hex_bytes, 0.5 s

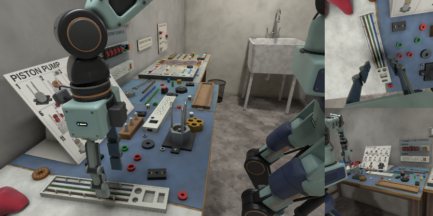R -122 302 310, 0 100 1, 16 -1 99, 64. Base. Camera 368, -1 44 90, 100 3 0

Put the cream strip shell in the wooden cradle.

8027F983E80080080089C800800800
